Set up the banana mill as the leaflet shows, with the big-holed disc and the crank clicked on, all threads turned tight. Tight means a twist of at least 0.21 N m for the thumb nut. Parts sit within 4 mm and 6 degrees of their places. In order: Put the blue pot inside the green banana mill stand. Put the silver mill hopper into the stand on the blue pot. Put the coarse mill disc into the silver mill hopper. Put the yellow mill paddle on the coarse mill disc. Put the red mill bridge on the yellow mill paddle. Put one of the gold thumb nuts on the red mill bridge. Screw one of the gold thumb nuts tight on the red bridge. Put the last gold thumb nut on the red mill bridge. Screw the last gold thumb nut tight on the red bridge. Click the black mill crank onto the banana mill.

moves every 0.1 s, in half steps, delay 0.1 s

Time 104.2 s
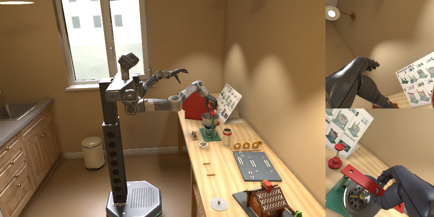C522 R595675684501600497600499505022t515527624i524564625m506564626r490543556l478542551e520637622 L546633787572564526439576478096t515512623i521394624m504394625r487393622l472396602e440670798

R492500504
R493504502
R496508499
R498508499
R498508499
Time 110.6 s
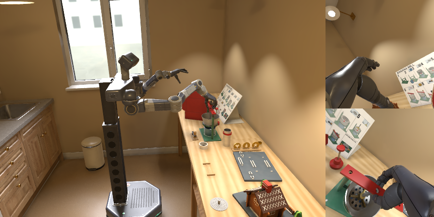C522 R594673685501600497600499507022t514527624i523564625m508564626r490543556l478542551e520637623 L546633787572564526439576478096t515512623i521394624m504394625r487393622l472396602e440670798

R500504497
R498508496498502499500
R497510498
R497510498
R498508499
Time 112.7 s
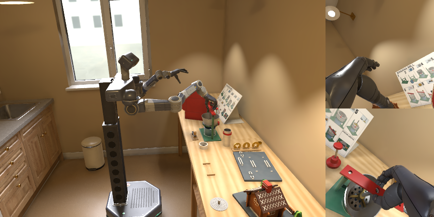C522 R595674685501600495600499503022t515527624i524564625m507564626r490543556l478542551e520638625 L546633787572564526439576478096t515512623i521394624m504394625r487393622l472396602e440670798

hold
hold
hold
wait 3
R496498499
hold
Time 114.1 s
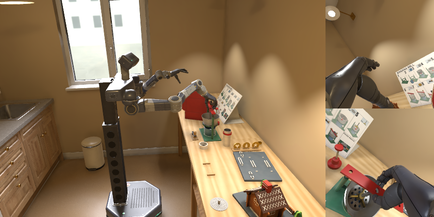C522 R594674685501600496600499505022t515527624i524564625m507564626r490543556l478542551e520638623 L546633787572564526439576478096t515512623i521394624m504394625r487393622l472396602e440670798

R497508498
R498510499
R498510499
R497510498
R497510498
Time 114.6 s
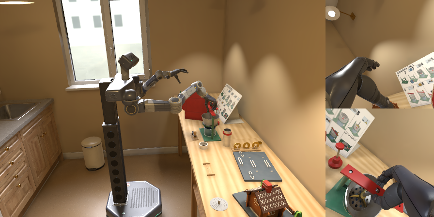C522 R594677685501600496600499506022t515527624i524564625m507564626r490543556l478542551e520640623 L546633787572564526439576478096t515512623i521394624m504394625r487393622l472396602e440670798

R497508498
R497508498
R497510498
R497510498
R497510498
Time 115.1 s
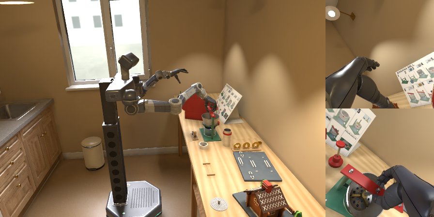C522 R594679685501600496600499506022t515527624i524564625m507564626r490543556l478542551e520641623 L546633787572564526439576478096t515512623i521394624m504394625r487393622l472396602e440670798

R497510498
R497510498
R497506498
hold
R497498498
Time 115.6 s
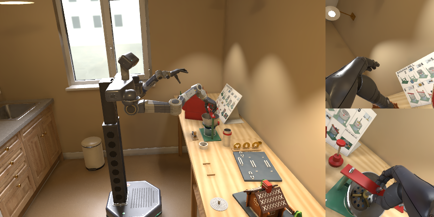C522 R594681685502600497600499506022t515527624i524564625m507564626r490543556l478542551e520643622 L546633787572564526439576478096t515512623i521394624m504394625r487393622l472396602e440670798

hold
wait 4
Rt502516496i499493498m499491496
Rt500501500i500499500m500499500
R497498498t500499500i500501500m500501500
Rt500498500i500502500m500502500
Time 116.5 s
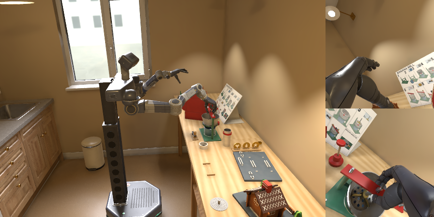C522 R594681685501600496600499506025t515525625i524566626m507565626r490543556l478542551e520642623 L546633787572564526439576478096t515512623i521394624m504394625r487393622l472396602e440670798

Rt500497500i500503500m500503500
Rt500494500i500507500m500508500r500499502l500499501
Rt500493500i500509500m500510499r500498503l500498503
Rt500495500i500506500m500507499r500497504l501498506
Rt500498500r500499506l500499504
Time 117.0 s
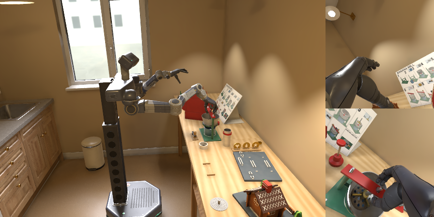C522 R594681685501600496600499506042t515518624i524575626m507575625r490541559l478540554e520642623 L546633787572564526439576478096t515512623i521394624m504394625r487393622l472396602e440670798

Rm499500500l500500502
Rr500500504l500500502
R500496497
Rr500500502
Rl501500501
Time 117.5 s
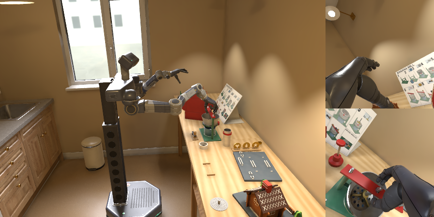C522 R595681685501600496600499506042t515518624i524575626m506575625r490540565l478540558e520642623 L546633787572564526439576478096t515512623i521394624m504394625r487393622l472396602e440670798

R497498498r500500501
hold
Rl500499501
R497488498t500501500
R497466498
R497444498501502498500
R495434496502504497500
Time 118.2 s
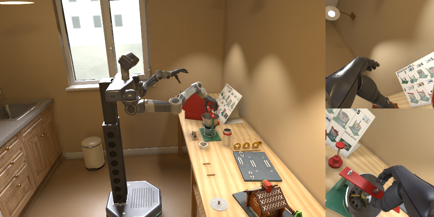C522 R594674685502600497600498505042t515519624i524575626m506575625r490540566l478539559e520639623 L547633787572564526439576478096t515512623i521394624m504394625r487393622l472396602e440670798

R495430496505508494500
R495430496509514485500e499470494
R494434495511520479500e498476486
R494444495514524478500e497482485
R494456495517524478500
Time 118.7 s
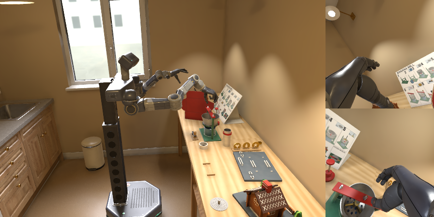C522 R594657685516599504598484489042t515519624i524575626m506575625r490540566l478539559e520632621 L546633787572564526439576478096t515512623i521394624m504394625r487393622l472396602e440670798

R494470495517524478500
R495482496517522478500
R495494496517520481500
R494498495519520482500
R494496495518518483500
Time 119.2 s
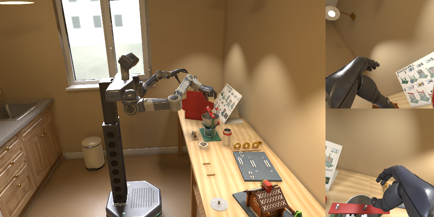C522 R594652685538591514589469466042t515519624i524575626m506575625r490540566l478539559e520634617 L546633787572564526439576478096t515512623i521394624m504394625r487393622l472396602e440670798

R495496496515516487500
R495496496514514488500
R497496498514510488500
R498494496513508490500e499504494
R495494496512508491500
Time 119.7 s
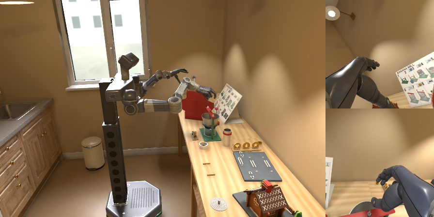C522 R594651685550584521579464451042t515519624i524575626m506575625r490540566l478539559e520637616 L546633787572564526439576478096t515512623i521394624m504394625r487393622l472396602e440670798

R495494496512508491500
R497494498512508491500
R497494498512510494500
R495494496512510494500
R495494496512508491500
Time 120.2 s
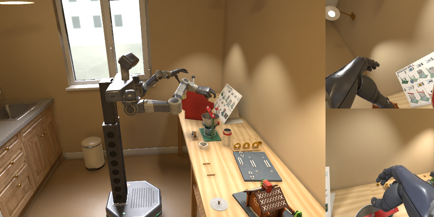C522 R594649685558577525572465440042t515519624i524575626m506575625r490540566l478539559e520639616 L546633787572564526439576478096t515512623i521394624m504394625r487393622l472396602e440670798

R497494498512508491500
R497496498512508491500
R495496496512508491500
R495494496512508491500
R497494498512508491500
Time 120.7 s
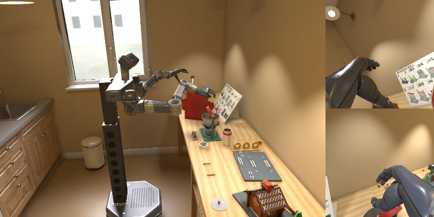C522 R594648685567569528564466431042t515519624i524575626m506575625r490540566l478539559e520641617 L546633787572564526439576478096t515512623i521394624m504394625r487393622l472396602e440670798

R497494498512508491500e501498506
R497494498510508493500
R495494496510508493500
R497498498508506493500
R497498498
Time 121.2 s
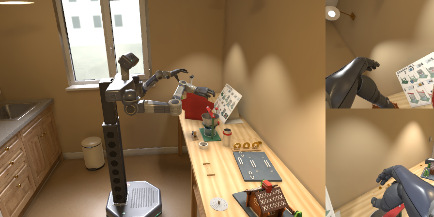C522 R594646685574561529557468424042t515519624i524575626m506575625r490540566l478539559e520642618 L546633787572564526439576478096t515512623i521394624m504394625r487393622l472396602e440670798

hold
hold
hold
B501499504
B502497512
B504494523
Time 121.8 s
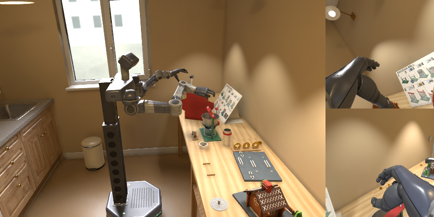C522 R594646687573561530558468425042t515519624i524575626m506575625r490540566l478539559e521642619 L545633789571564527440576477096t515512623i521394624m504394625r487393622l472396602e439670798

B506491532
B509489541
B510488549
B512486556
B513484563
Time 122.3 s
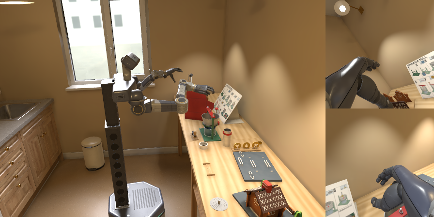C522 R596646709567561542569468435042t515519624i524575626m506575625r490540566l478539559e535642630 L530633802566564539444576468096t515512623i521394624m504394625r487393622l472396602e424670793

B514483569
B515482573
B516481576
B516480579
B516480580
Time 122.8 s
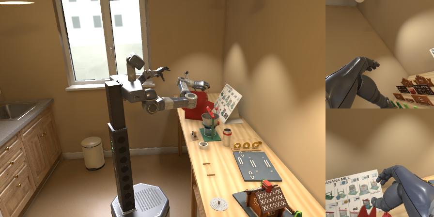C522 R589646747553561559585468457042t515519624i524575626m506575625r490540566l478539559e552642655 L500633818553564556456576453096t515512623i521394624m504394625r487393622l472396602e400670780

B517480580
B517480578
B516481576
B515482572
B514483568
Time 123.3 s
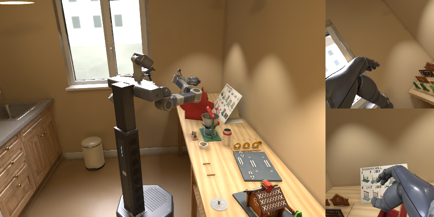C522 R571646784533561572593468484042t515519624i524575626m506575625r490540566l478539559e563642684 L466633825534564568471576442096t515512623i521394624m504394625r487393622l472396602e381670760

B512485562
B511486555
B510488548
B508490540
B506492530
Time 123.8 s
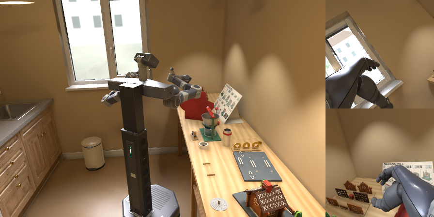C522 R553646805518561577595468503042t515519624i524575626m506575625r490540566l478539559e565642706 L441633824520564574483576438096t515512623i521394624m504394625r487393622l472396602e372670743

B504494521
B502497512
hold
hold
hold
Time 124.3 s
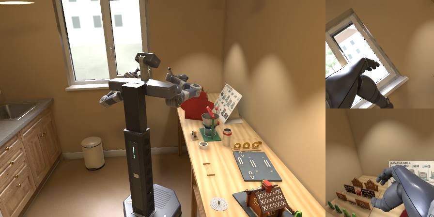C522 R548646808515561578595468507042t515519624i524575626m506575625r490540566l478539559e565642710 L436633823517564575486576437096t515512623i521394624m504394625r487393622l472396602e370670739

hold
hold
R523500470498504499500
R542500442497510498500
R557500425495514496500e542502462
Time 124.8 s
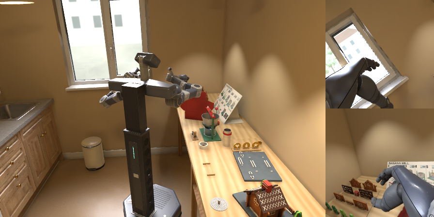C522 R553646803518562577594467504042t515519624i524575626m506575625r490540566l478539559e569643707 L436633823517565575486576437096t515512623i521394624m504394625r487393622l472396602e370670739

R562500419494514495500e548494454
R565502416494514495500e547500448
R566500417494516495500e542506449
R566500417495516496500e539500446
R565504416495516496500e541498440
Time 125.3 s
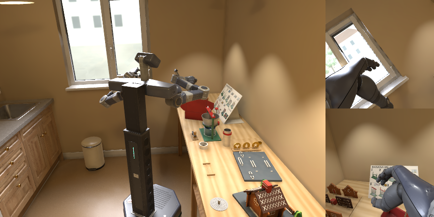C522 R571647780531564570593463493042t515519624i524575626m506575625r490540566l478539559e581643692 L436633823517564575486576437096t515512623i521394624m504394625r487393622l472396602e370670739

R565502416494516495500
R565500419494516495500
R565500419494516495500e528500434
R565504416494516495500e529496426
R565502416494516495500
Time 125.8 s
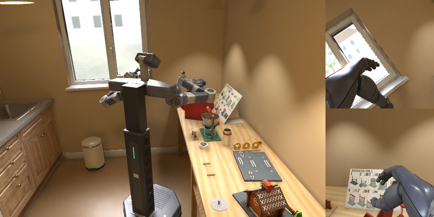C522 R589647758544566561589458481042t515519624i524575626m506575625r490540566l478539559e591642674 L436633823516564575486577437096t515512623i521394624m504394625r487393622l472396602e370670739

R565504419494516495500
R564500420495514496500e515502421
R565502419494514498500e512496416
R566500417493514500500e505500418
R565500419493514502500e500508422
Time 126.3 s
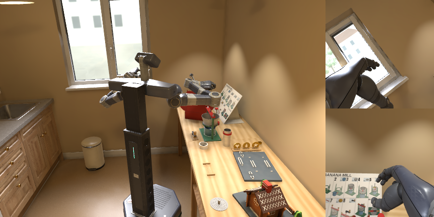C522 R607648735553569550585455472042t515519624i524575626m506575625r490540566l478539559e594644651 L436633823516564575486576437096t515512623i521394624m504394625r487393622l472396602e370670739

R563500417492514507500e495506421
R566500417493514510500e491502420
R565498419493512512500e487502422
R566498420492510514500e483504427
R568496418492510517500e480500437
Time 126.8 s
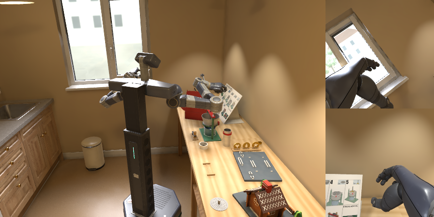C522 R625649712550577539586461465042t515519624i524575626m506575625r490540566l478539559e591645629 L436633823516564575486576437096t515512623i521394624m504394625r487393622l472396602e370670739

R568498418490512520500e483500444
R566502417491510521500e481500455
R566510420491510521500e482500458
R565520422491510521500e485500471
R561532423490510520500e487504475
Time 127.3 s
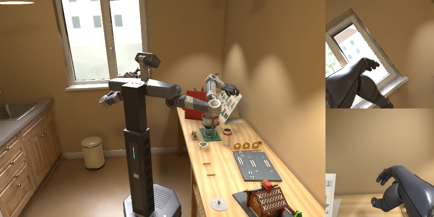C522 R643652690536589528588476460042t515519624i524575626m506575625r490540566l478539559e586645616 L436633823516564575486576437096t515512623i521394624m504394625r487393622l472396602e370670739

R559542427490510520500e489508479
R558552431491510518500e491510485
R553562437491510515500
R547570443492508514500
R543578444493508512500
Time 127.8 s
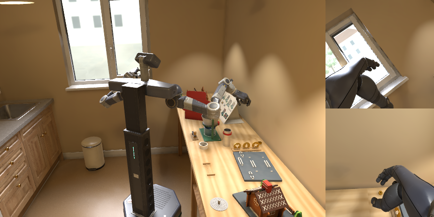C522 R658668672522596517588488454042t515519624i524575626m506575625r490540566l478539559e584649612 L436633823516564575486576437096t515512623i521394624m504394625r487393622l472396602e370670740

R543578447491508511500e496522499
R541580450491508511500e499518504
R541580450491508511500e501518508
R541580450491508511500e503518512
R541580450491508511500
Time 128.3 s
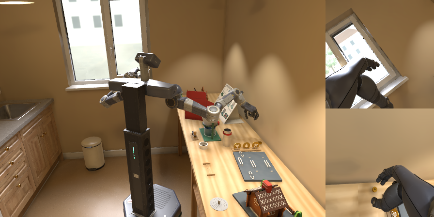C522 R669691657511599509585495448042t515519624i524575626m506575625r490540566l478539559e583655614 L436633823516564575486576437096t515512623i521394624m504394625r487393622l472396602e370670739

R541580450491506511500
R541578450491506511500
R538572454493506510500
R533566460494506508500
R524550468495506506500
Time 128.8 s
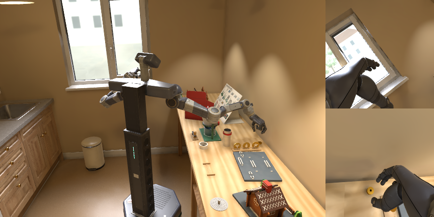C522 R679712644501600501582500443042t515519624i524575626m506575625r490540566l478539559e586660623 L437633823516564575486576437096t515512623i521394624m504394625r487393622l472396602e370670739

R516532479496504505500
R507514490
hold
hold
hold
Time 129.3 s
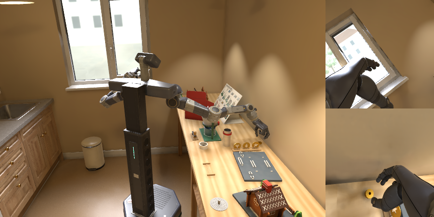C522 R682716641498600499582501442042t515519624i524575626m506575625r490540566l478539559e588660626 L436633823516564575486576437096t515512623i521394624m504394625r487393622l472396602e370670739

hold
hold
R497498500
R496498502
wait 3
R498518499e499504504
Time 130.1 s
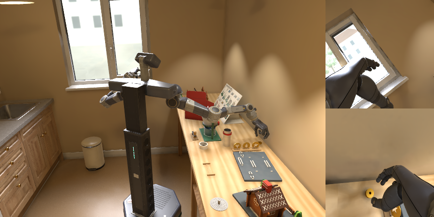C522 R681717642499600499581501442042t515519624i524575626m506575625r490540566l478539559e588661626 L436633823516564575486576437096t515512623i521394624m504394625r487393622l472396602e370670739

R497540498e500510507
R496548499
R498542499
R498534499
R497524498
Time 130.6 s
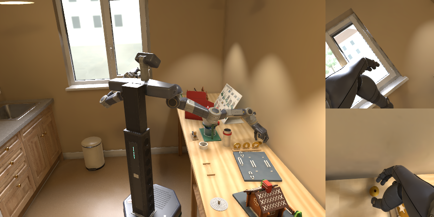C522 R681727642498600499581501442042t515519624i524575626m506575625r490540566l478539559e587664629 L437633823516564575486576437096t515512623i521394624m504394625r487393622l472396602e370670739

R496512499
hold
R498498499
hold
Rt500504500i500495500m500496500
Rt500505500i500494500m500495500
